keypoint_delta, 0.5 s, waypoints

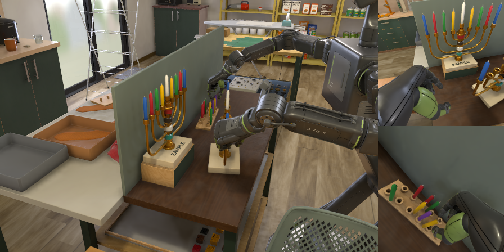R 136 611 1565, 1 100 0, -100 1 6, 13, tips 15 27 124, 15 67 126, 6 43 74, -10 40 66, -22 39 60. L 120 470 833, 12 86 49, 97 0 -23, 20, tips 15 -23 124, 15 -71 126, 7 -43 74, -10 -40 66, -22 -39 60. Base. Camera 1542, 0 45 89, 100 0 0

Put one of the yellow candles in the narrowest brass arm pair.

R499514500494500501508500500t500504500i501493500m500500500r500500499l500500500 L500500500495500502504500499t500500500i500500499m500500500r500500500l500500500
